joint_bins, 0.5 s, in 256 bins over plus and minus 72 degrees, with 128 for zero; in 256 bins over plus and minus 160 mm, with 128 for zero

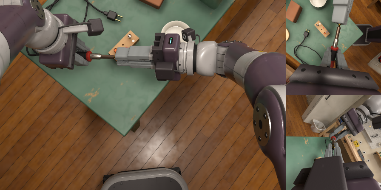R joints 2 58 42 56 -87 -75 -39, 531 7 161, 19 96 -22, 48 11 87, 9. L joints -4 56 9 75 22 42 67, 548 97 144, -2 -25 -97, -98 19 -2, 19. Torso joints 878. Camera 339 -13 824, 16 -2 -99, -11 -99 0

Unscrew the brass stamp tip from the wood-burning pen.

128 120 149 108 126 129 28 0 128 128 127 129 128 128 128 0 127
